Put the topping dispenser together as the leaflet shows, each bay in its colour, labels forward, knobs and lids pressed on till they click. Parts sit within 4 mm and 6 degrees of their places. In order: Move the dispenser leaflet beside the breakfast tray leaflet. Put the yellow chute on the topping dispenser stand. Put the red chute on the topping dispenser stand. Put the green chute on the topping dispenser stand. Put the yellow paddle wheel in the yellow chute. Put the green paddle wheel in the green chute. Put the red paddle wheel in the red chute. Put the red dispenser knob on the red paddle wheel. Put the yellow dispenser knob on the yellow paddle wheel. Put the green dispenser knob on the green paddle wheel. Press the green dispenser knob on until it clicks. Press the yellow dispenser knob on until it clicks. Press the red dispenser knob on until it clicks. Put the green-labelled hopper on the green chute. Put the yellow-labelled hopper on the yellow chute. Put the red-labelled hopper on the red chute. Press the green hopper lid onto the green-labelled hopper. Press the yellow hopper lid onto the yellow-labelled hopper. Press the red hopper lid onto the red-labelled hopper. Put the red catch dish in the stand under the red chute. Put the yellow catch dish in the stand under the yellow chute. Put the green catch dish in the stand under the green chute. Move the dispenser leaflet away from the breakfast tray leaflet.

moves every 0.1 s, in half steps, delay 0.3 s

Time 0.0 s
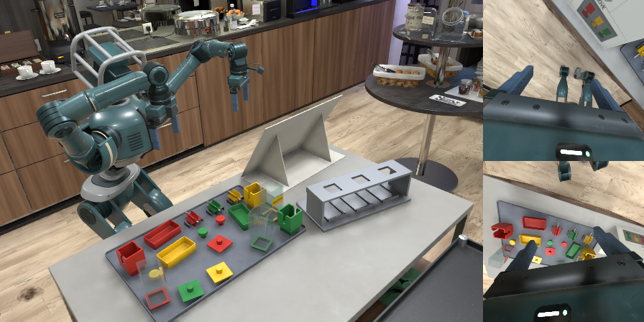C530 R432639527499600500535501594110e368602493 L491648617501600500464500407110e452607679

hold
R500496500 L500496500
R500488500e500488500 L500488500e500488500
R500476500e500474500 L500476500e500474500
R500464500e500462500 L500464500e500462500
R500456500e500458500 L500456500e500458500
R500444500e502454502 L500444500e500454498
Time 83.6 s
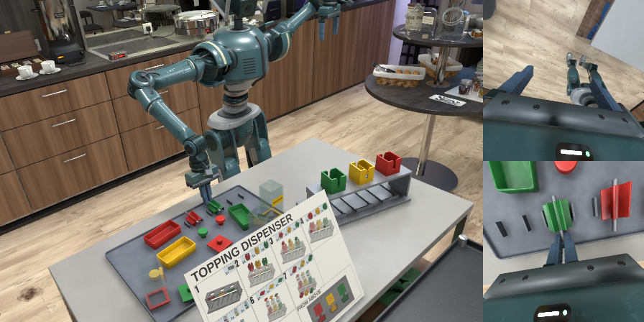C530 R460703528511599487423500436006e406609577 L592603691501600499435500424110e591577761

R514428498
R524428497500502500500
R538428495500504498500
R562426492500506500500
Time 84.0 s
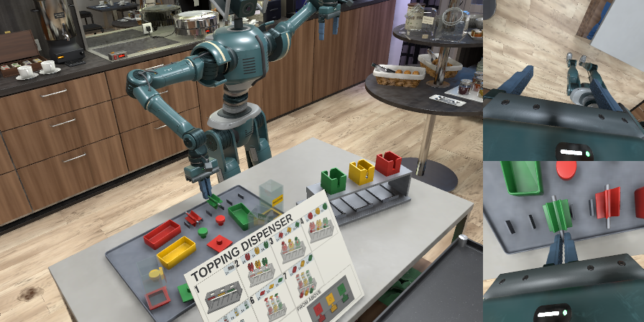C530 R461695528511599487423500436006e403608580 L592603691501600500435500424110e591577761

R581426490500506500500
R599430488500508500500
R605436487500508500500
R609438486500508500500
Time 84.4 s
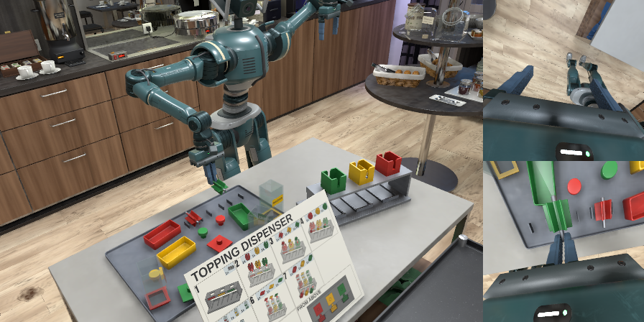C530 R468680527511598486422500438006e404608579 L592603691501600499435500424110e591577761

R609440486500508500500
R611446486500510500500e594504446
R613454486500510500500e601498453
R619462485500510500500e608496460
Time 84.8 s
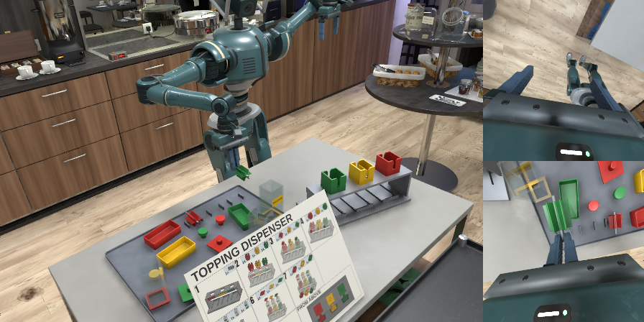C530 R489666525510599486419500442006e417611568 L592603691501600500435500424110e591577761

R621474485500508500500e615494467
R623484485498510498500
R621494485498510498500
R621498485498510500500
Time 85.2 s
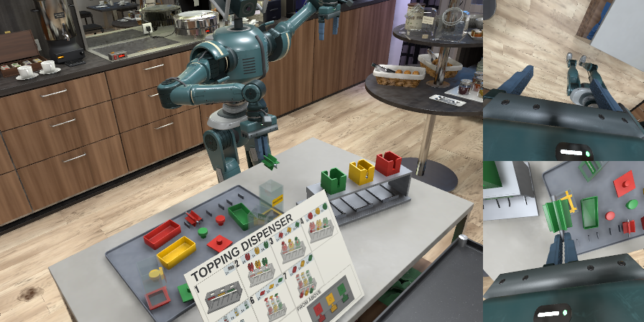C530 R513656522509599486415500448006e439612558 L592603691501600500435500424110e591577761

R617500485498508500500
R607502487498508500500
R591504487500508498500
R565512490
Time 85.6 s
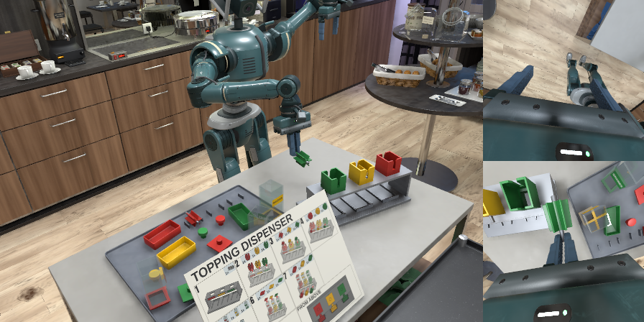C530 R538653519508599485411500454006e465610555 L592603691501600500435500424110e591577761

R541522493498502500500
R520526496498502500500
R508522497
R500514498
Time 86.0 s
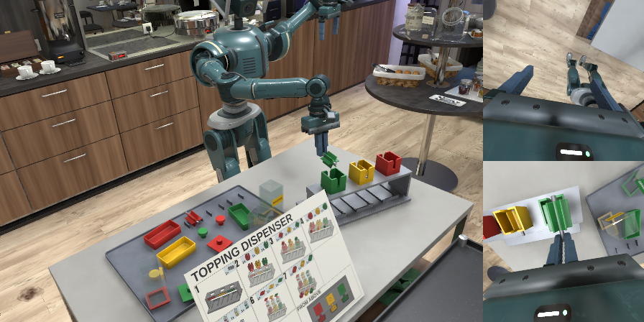C530 R557654518507599485409500459006e487609560 L592603691501600500435500424110e591577761

R500508500
hold
R500502500
hold
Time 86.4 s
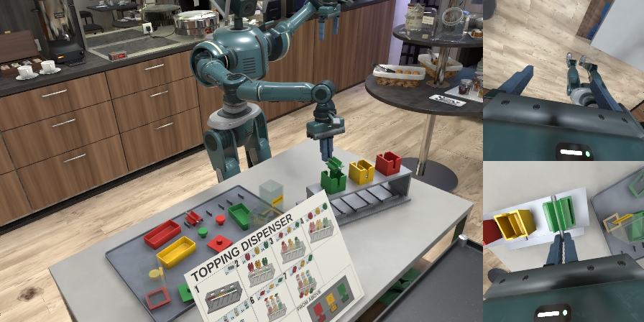C530 R560659517507599484409500459006e490611561 L592603691501600500435500424110e591577761

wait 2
R500510498501500496500
R500520498501498494500
R498530498
R500534498
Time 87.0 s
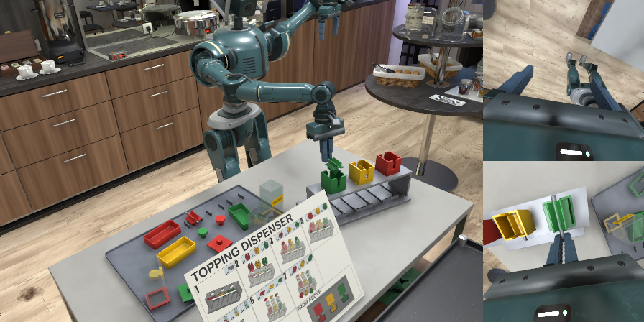C530 R560659517507599484409500459006e490611561 L592603691501600499435500424110e591577761

R500540500
R500540500
R500536500
R500532500
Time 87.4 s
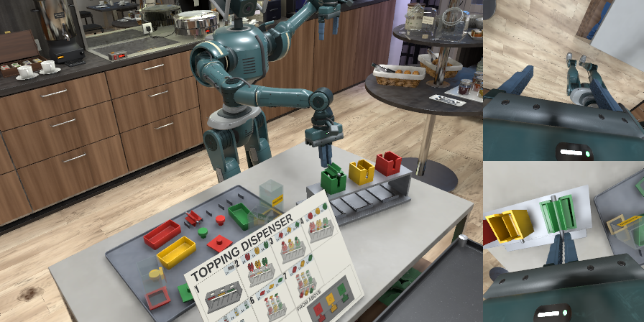C530 R560665517510598485409502459006e488614560 L592603691501600499435500424110e591577761

R500522500
R500512500
hold
hold
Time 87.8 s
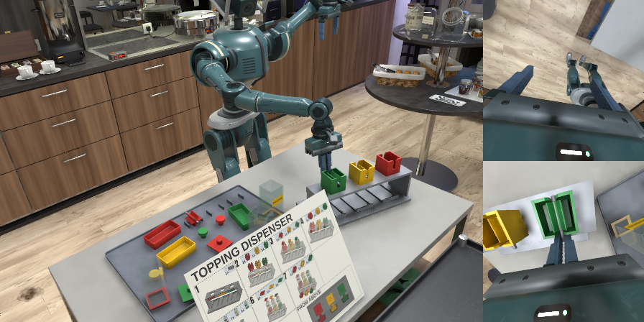C530 R560672517509598485409502459006e489618561 L592603691501600499435500424110e591577761

hold
R500500500500500500514
hold
hold
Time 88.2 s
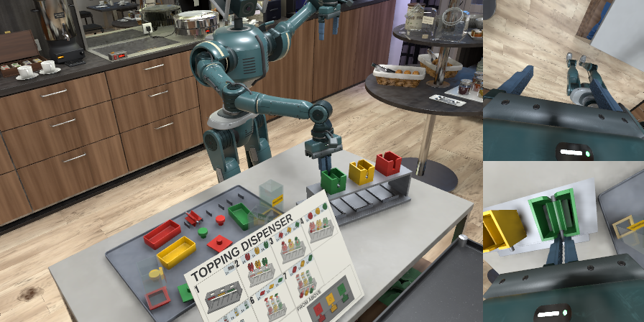C530 R560674517510598485409502459006e489618561 L592603691501600499435500424110e591577761

hold
R498496500
R492478503
R480460504
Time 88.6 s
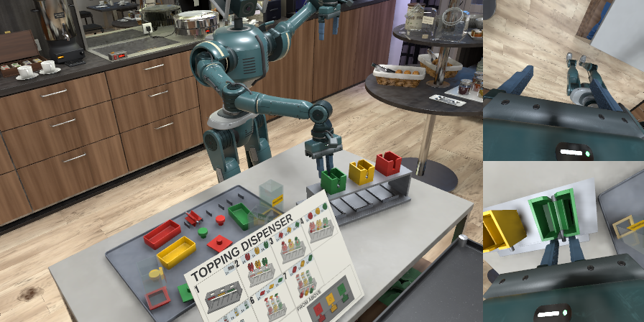C530 R560674517510598485409503459020e489618561 L592603691501600499435500424110e591577761

R448462505498498498500
R411476501496494499500
R385490496494492499500
R372496496494492497500
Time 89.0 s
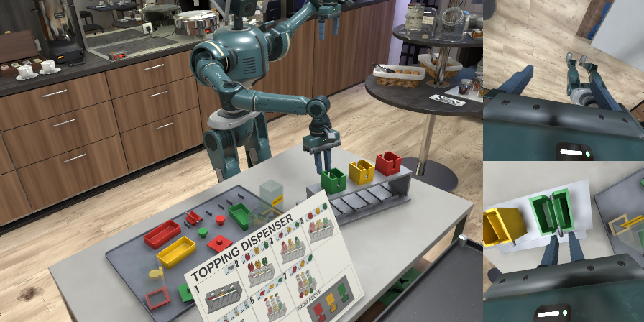C530 R557669517510598485409502458020e486617560 L592603691501600499435500424110e591577761

R369500496494492497500
R367502497496492499500
R369504498496490499500
R369508498494490499500
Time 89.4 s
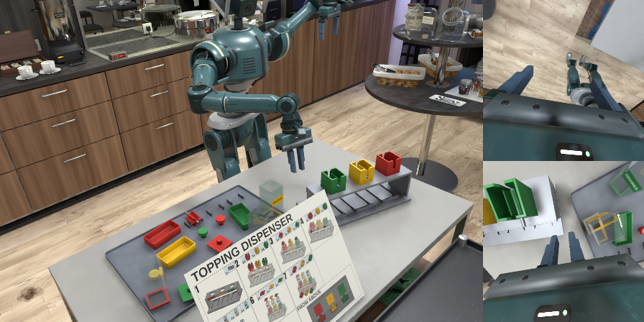C530 R533667517513597480411502454020e461616555 L592603691500600499435500424110e591577761

R371512496494492497500
R372520496494492497500
R372528496496492497500
R373534498496492499500
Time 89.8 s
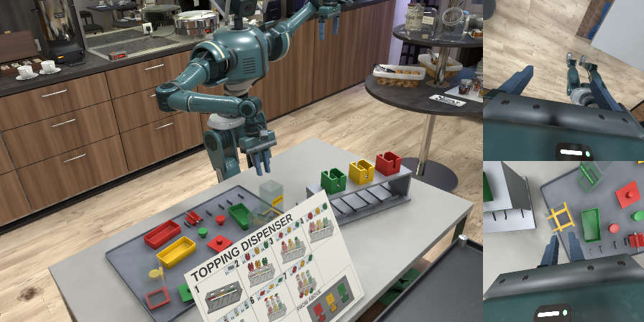C530 R506668516515596477415501448020e433615560 L592603691500600499435500424110e591577761

R373538498494492499500
R375540498494492497500e431476563
R377540497494492497500
R381540497494492497500
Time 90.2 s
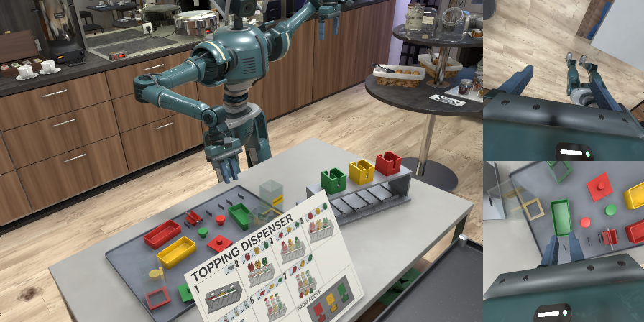C530 R480674515519595474418501443020e412610572 L592603691501600499435500424110e591577761

R391538498496492499500
R409534497496494499500
R437534500498496498500
R462538501
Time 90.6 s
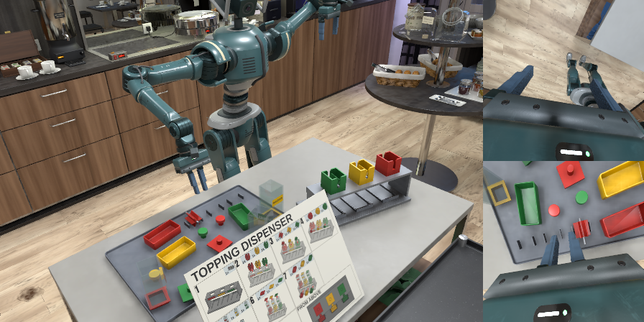C530 R455682514523593471421500438020e399605584 L592603691501600499435500424110e591577761

R484532500500498500500
R494522499
R500512500
R500508500
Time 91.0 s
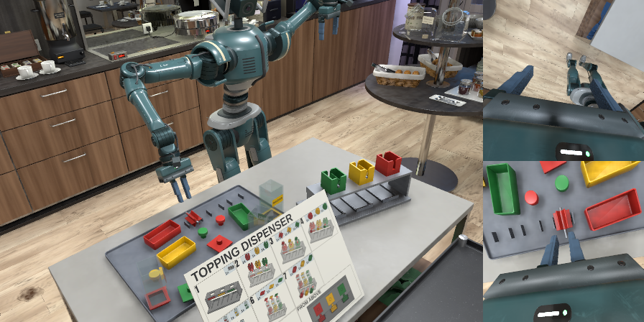C530 R443690514525592470423501436020e396604588 L592603691501600499435500424110e591577761

hold
R500502500
hold
hold
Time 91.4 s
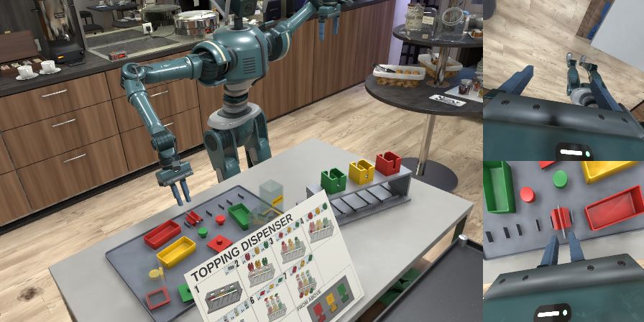C530 R443692514525592470423501436020e397604587 L592603691501600499435500424110e591577761

R502514500
R502528500
R500536500
R500538500
R500534502e507514489
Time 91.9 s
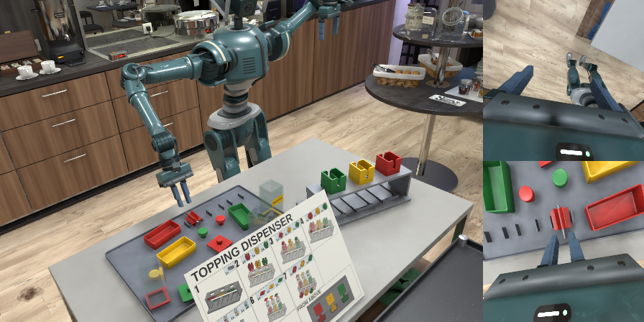C530 R443694514525592471423501436020e398605587 L592603691501600499435500424110e591577761

R500528500498500500500
R500518500
R500512500
R500506500
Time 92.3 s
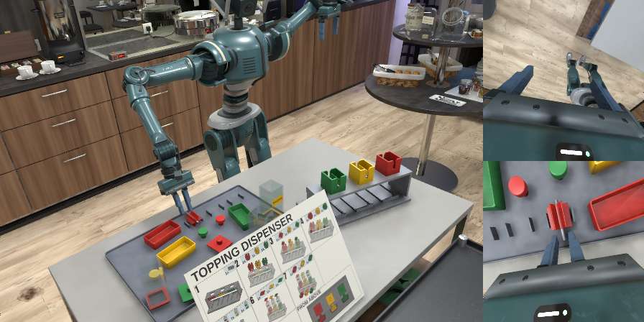C530 R443701514525592471423501436020e400606584 L592603691501600499435500424110e591577761

hold
hold
R500498500500500500480
hold
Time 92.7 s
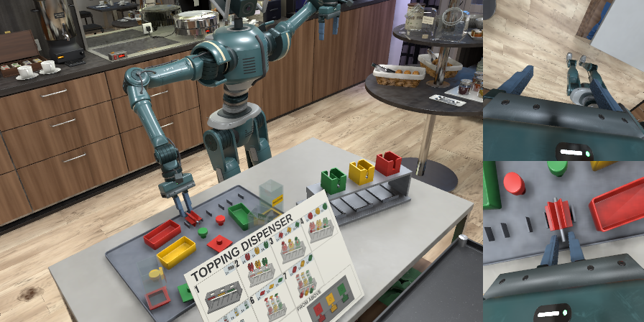C530 R443704514525592470423500436020e400607583 L592603691501600499435500424110e591577761

R500500500
hold
hold
hold
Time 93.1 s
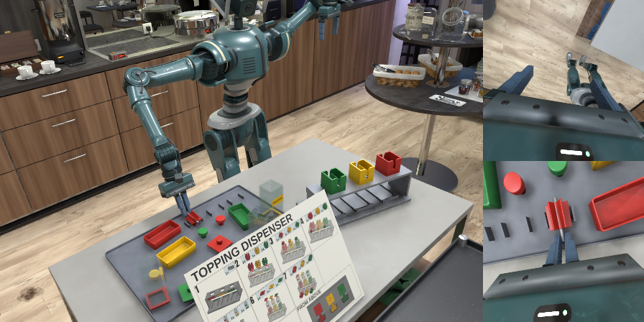C530 R443704514525592470423500436007e400607583 L592603691501600499435500424110e591577761

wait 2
R504478500
R514456498500502500500
R544442495500510500500
R574442493500516500500
R597442488500520500500
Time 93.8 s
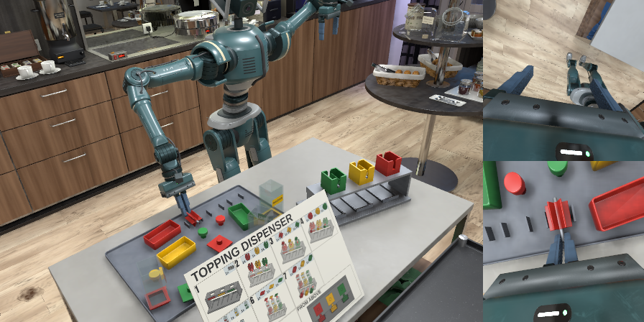C530 R443702514525592470423500436006e400607583 L592603691501600500435500424110e591577761

R607440487500520500500
R613440486500522498500
R611440488500524498500
R611440488500524500500
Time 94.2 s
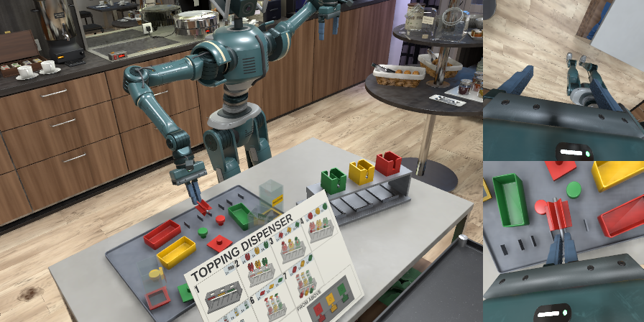C530 R456690512522592468417500444006e401606582 L592603691501600500435500424110e591577761

R611440488500522500500
R611442488500522500500
R611440488500522500500
R611440488500522500500e600506447
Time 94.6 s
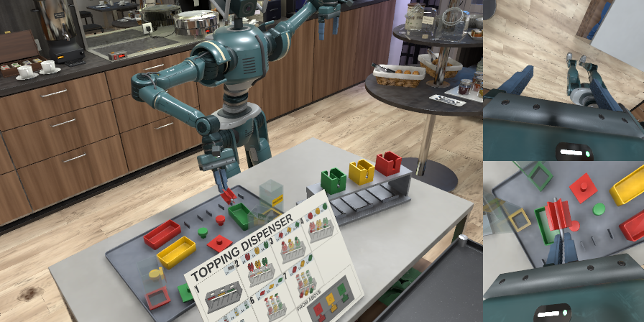C530 R479678510516592465409500458006e411610572 L592603691501600500435500424110e591577761

R609442488498522500500e603494455
R599446489498520500500e600492465
R588454491500518500500
R570462493500514500500
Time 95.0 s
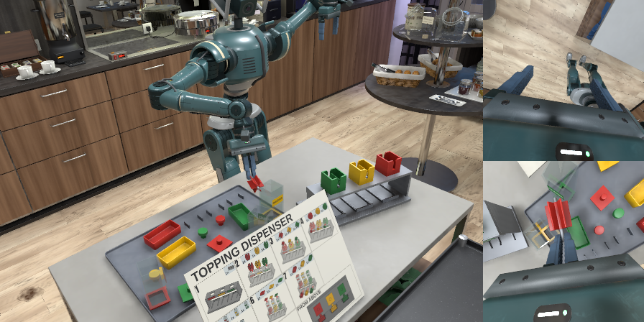C530 R502665508510592463404500473006e429614561 L592603691501600500435500424110e591577761

R554470495498512498500
R538480497500508498500
R524488497500504500500
R512494499
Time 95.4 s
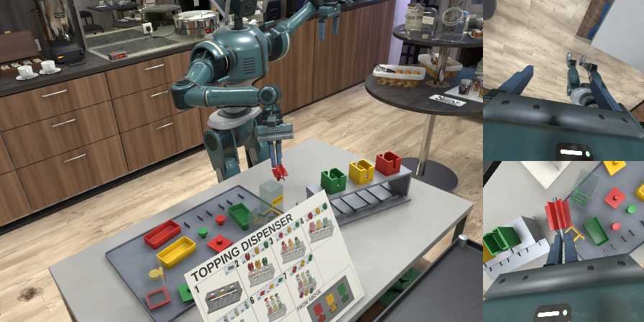C530 R521655506505592462401499485006e449612556 L592603691501600500435500424110e591577761

R504498500
hold
hold
hold
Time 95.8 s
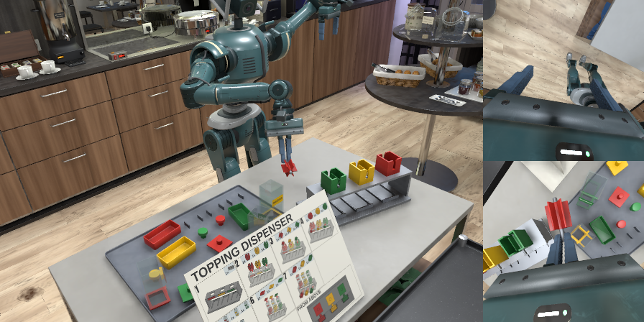C530 R527652506504592461401499489006e455611555 L592603691501600500435500424110e591577761

B500499501
B499495511
B497488528
B494479546
B493473558
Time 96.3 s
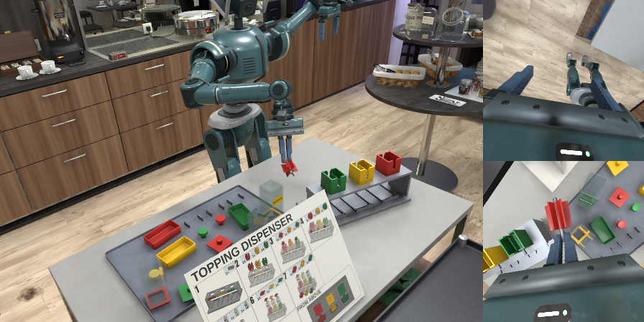C530 R527652506504592461401499489006e455611555 L592603691501600499436500424110e591577761

B493471562
B494473558
B495479547
B496487529
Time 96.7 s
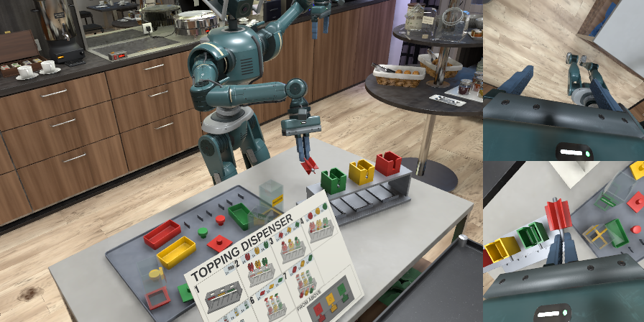C530 R543652507509592462403499476006e464611548 L582603700501600499447500416110e575577768

B498494514
B496494515
B493489531
B488481550
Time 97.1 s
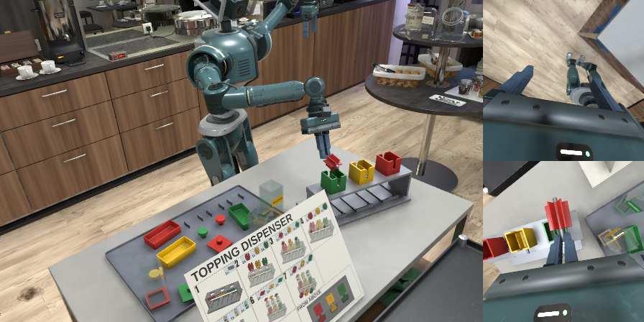C530 R557652510513592463407499464006e476611540 L573603706501600500457500410110e555577774

B486476561
B485475563
B487478558
B490483544
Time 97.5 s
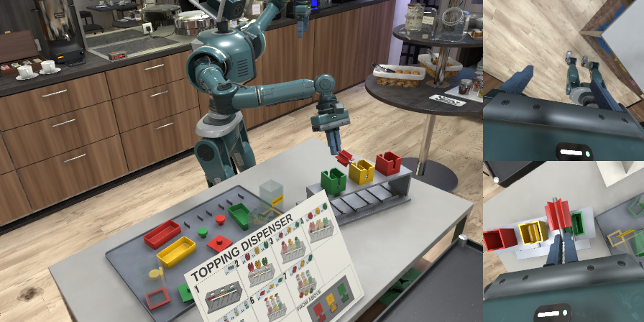C530 R569652516517592465411499455006e483611538 L564603713501600500466500406110e542577777

B494490526
hold
hold
hold
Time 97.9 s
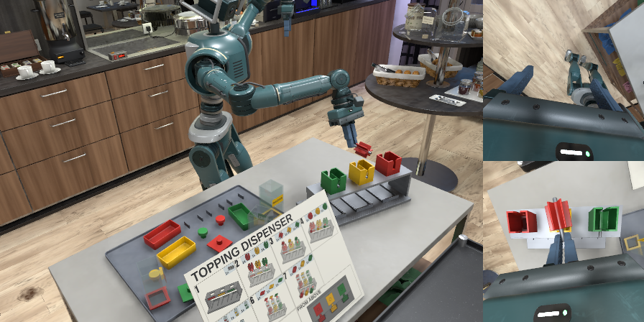C530 R583652526522592468419499442006e496611535 L549603720501600500481500402110e515577780

hold
hold
R519502508500504500500
R543502519500510500500
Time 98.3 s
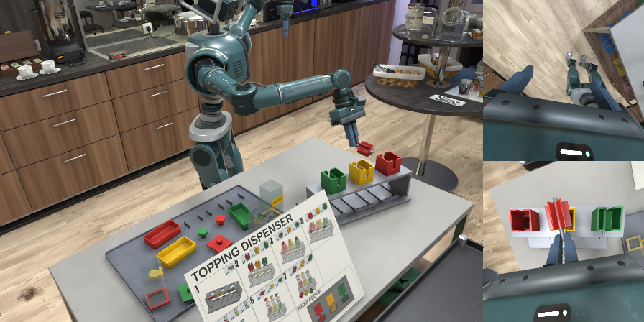C530 R584652527522592468419499442006e497611535 L549603720501600500481500402110e513577781

R570504531500514500500
R585504538500518498500
R588506539500518498500
R579508534500518498500
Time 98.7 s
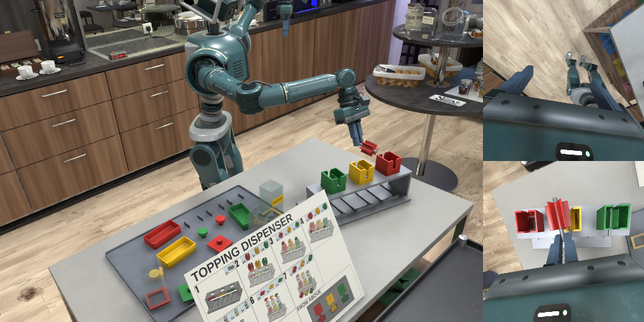C530 R589652529521592467416499445006e502611537 L548603720501600500481500402110e513577781

R560516525498512498500
R540522517498508498500
R519524508
R506518503
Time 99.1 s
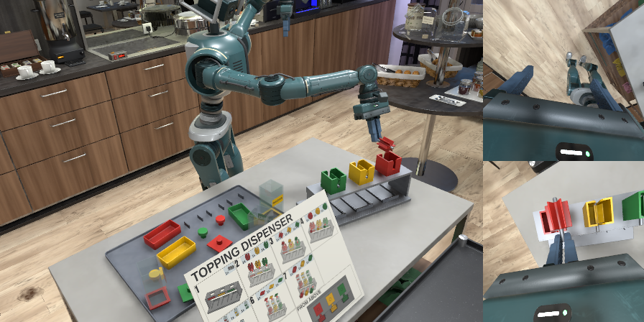C530 R606654537517592465410500457006e520610552 L548603720501600500481500402110e513577780

R502512500
R502508500
hold
hold
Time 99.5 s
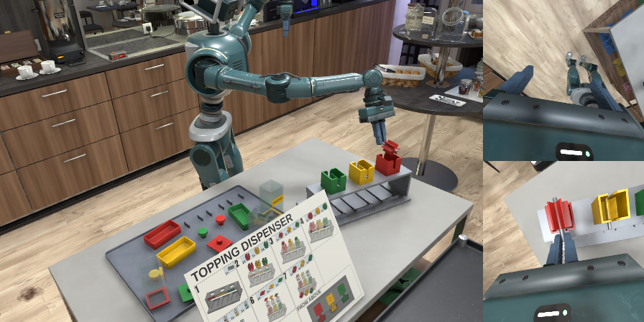C530 R610658538517592464409500459006e525612558 L548603720501600500481500402110e513577780

hold
R498510500502502498500
R498522500503502496500
R500532500
R500536500
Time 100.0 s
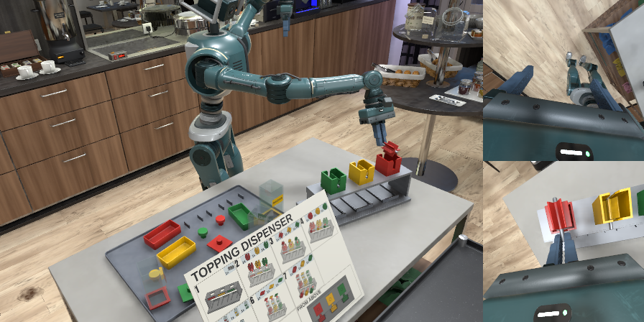C530 R610659538517592464409500458006e526612559 L548603720501600500481500402110e513577781

R500538502
R500538500
R500536500
R500532500
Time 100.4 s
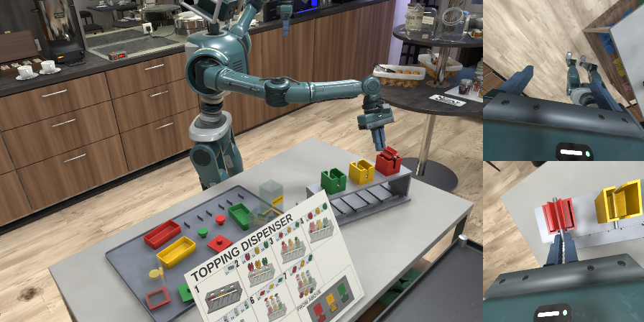C530 R610665539518592466409503459006e525615557 L548603720501600500481500402110e513577781

R500522500
R500512500
hold
hold
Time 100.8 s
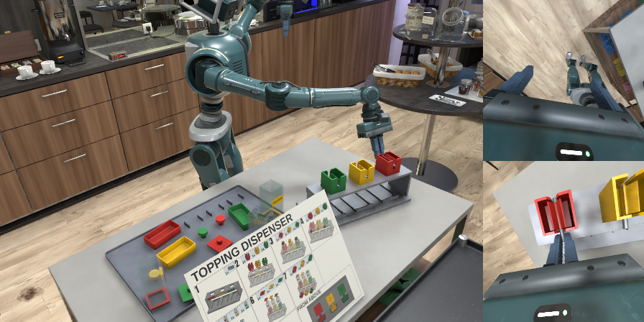C530 R610673539518592465409503459006e525619558 L548603720501600500481500402110e513577781

R500500500
hold
R500500500500500500514
hold
hold
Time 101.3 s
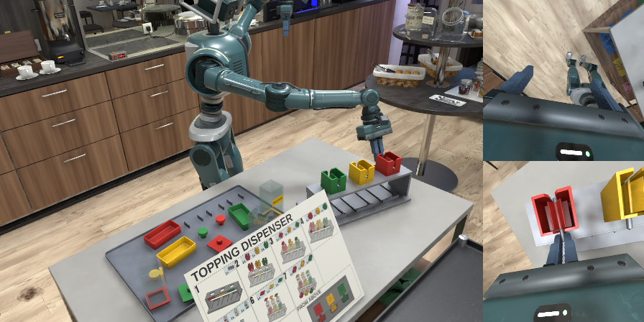C530 R610674539518592465409503459006e525619558 L548603720501600500481500402110e513577781

hold
R498496502
R491480509
R478466515502502502500
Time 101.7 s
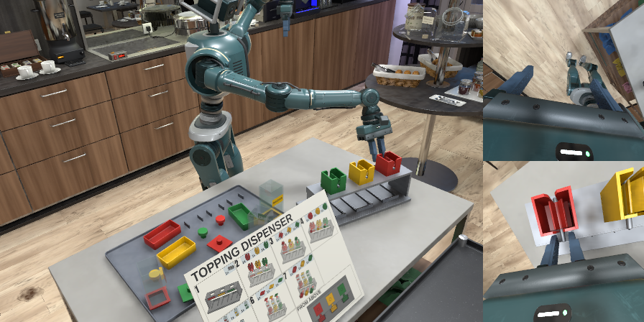C530 R610674539518592465409503459020e525619558 L548603720501600500481500402110e513577781

R446472521508506503500
R414490525515512506504
R386508524519516508500
R374518526521518507500
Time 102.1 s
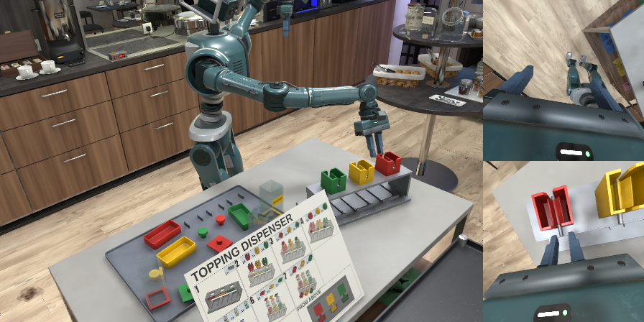C530 R607670541517593466408503460020e523618556 L548603720501600500481500402110e513577781

R370522526523518509500
R370522526525518509504
R370520526525518507500
R368520527525518507500e390492457
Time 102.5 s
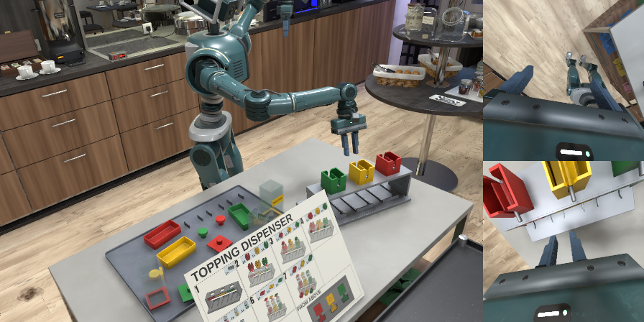C530 R583671546510597477404503471024e507619541 L548603720501600500481500402110e513577781

R370520526525518507500e389484466
R370522522525518505505
R371522512527518505500
R373520498527520503500
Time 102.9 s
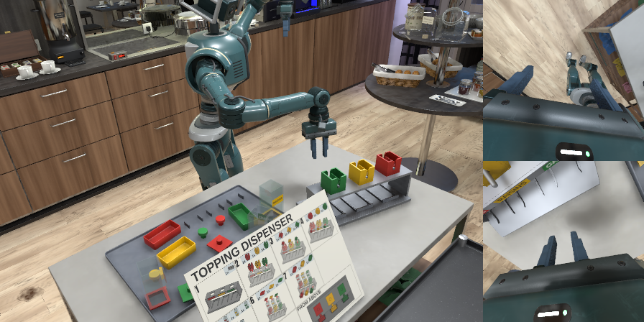C530 R557675551504600493401503483028e486620531 L548603720501600500481500402110e513577781

R376520475527520503500
R382520456526520501504
R394518439526518501500
R400516424526518499500e413460527
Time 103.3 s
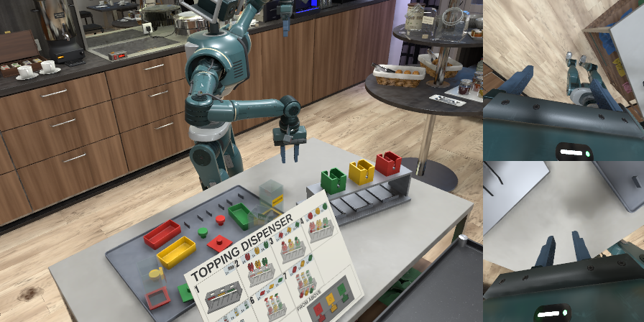C530 R530679552502599510400502497033e461614527 L548603720501600500481500402110e513577781

R405516419524518499500e431472527
R407516417524518497505e448482523
R407516417522518497500
R409516419522518497500
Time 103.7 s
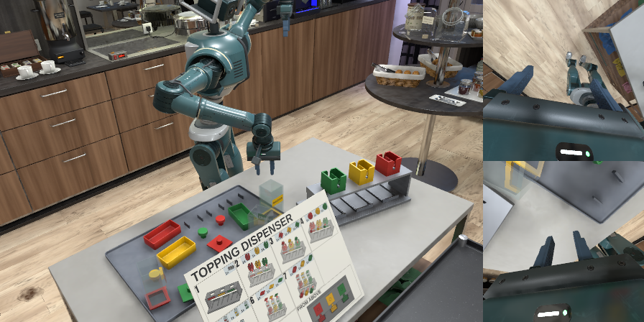C530 R509683539504596528401501511037e438604531 L548603720501600500481500402110e513577781

R409516421522516495500
R412516422522516495503
R421514429520514496500
R434514440516512496500
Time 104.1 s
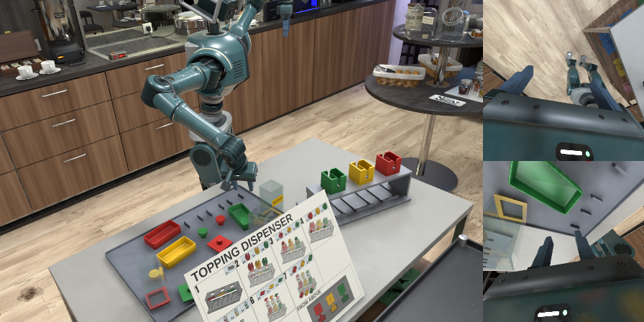C530 R490686521511590543403501524042e430601535 L548603720501600500481500402110e513577781

R456522457510508497500
R472530473506506497500
R488528487
R493522495
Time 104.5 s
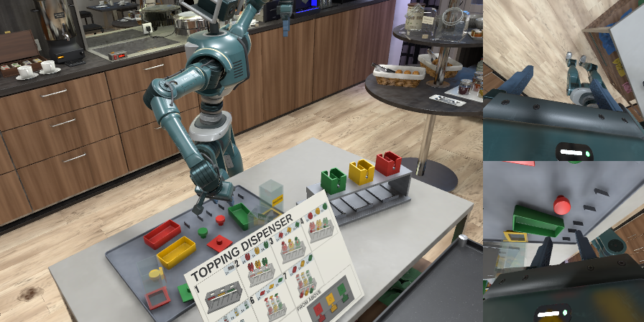C530 R475689507519583553406500534045e432603533 L548603720501600500481500402110e513577781

R500514500
R498508500
R500504500
hold
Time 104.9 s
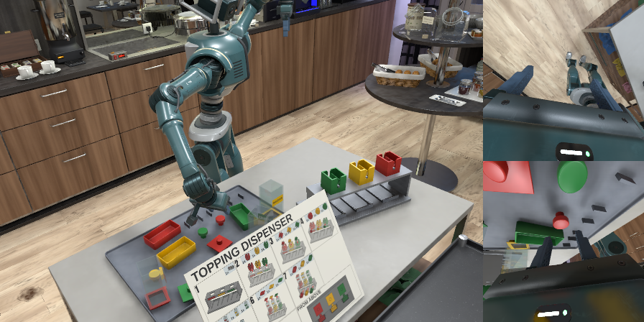C530 R472695505521581554406500535045e436606531 L548603720501600500481500402110e513577781

hold
hold
R500516498
R500532498
R502540498
